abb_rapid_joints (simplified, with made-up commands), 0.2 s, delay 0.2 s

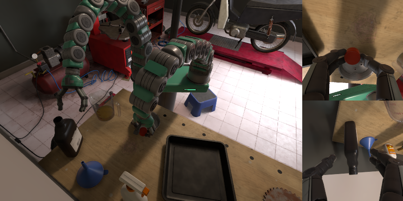R joints 35 2 19 29 -16 8 -124, 551 -522 185, 70 -4 -71, 7 100 2, 83, tips 0 -50 146, 12 50 147, -12 49 147. L joints -29 18 -3 7 8 33 101, 609 -196 89, -11 -2 -99, -41 -91 7, 30, tips 0 25 145, 12 -22 146, -12 -22 146. Camera 1034 -179 740, -69 3 -72, 1 100 2
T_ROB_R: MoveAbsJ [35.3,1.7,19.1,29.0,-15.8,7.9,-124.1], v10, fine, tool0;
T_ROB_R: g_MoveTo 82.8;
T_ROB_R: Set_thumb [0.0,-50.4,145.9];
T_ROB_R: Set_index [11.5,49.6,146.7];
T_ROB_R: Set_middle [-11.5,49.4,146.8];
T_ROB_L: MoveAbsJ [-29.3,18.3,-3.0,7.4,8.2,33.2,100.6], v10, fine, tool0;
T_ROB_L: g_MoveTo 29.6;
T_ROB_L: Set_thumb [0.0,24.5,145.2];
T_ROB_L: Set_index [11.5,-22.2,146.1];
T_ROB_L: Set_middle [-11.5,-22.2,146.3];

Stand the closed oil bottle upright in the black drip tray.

T_ROB_R: MoveAbsJ [34.9,2.4,21.6,28.7,-18.5,7.3,-128.1], v50, fine, tool0;
T_ROB_R: g_MoveTo 83.8;
T_ROB_R: Set_thumb [0.0,-50.5,145.9];
T_ROB_R: Set_index [11.5,50.1,146.7];
T_ROB_R: Set_middle [-11.5,49.8,146.7];
T_ROB_L: MoveAbsJ [-29.3,18.3,-3.0,7.4,8.2,33.3,100.6], v10, fine, tool0;
T_ROB_L: g_MoveTo 14.8;
T_ROB_L: Set_thumb [0.0,-4.9,132.9];
T_ROB_L: Set_index [11.5,2.6,135.4];
T_ROB_L: Set_middle [-11.5,3.4,135.5];
